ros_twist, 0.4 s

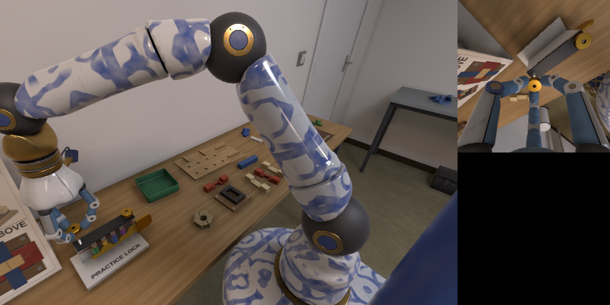R 400 368 140, -1 0 -100, -87 -49 1, 20, tips 0 -18 147, 17 10 146, -14 9 147. Base. Camera -22 335 529, 63 -56 -54, -64 -77 5

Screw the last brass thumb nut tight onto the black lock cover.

twist: {linear: {x: -0.003, y: -0.001, z: -0.057}, angular: {x: 0.00, y: 0.00, z: 0.00}}
gripper: {position: 0.005}
thumb: {thumb_x: 0.000, thumb_y: 0.000, thumb_z: 0.000}
index: {index_x: 0.000, index_y: 0.000, index_z: 0.000}
middle: {middle_x: 0.000, middle_y: 0.000, middle_z: 0.000}
cmd_vel: {linear: {x: 0.000, y: 0.000}, angular: {z: 0.000}}
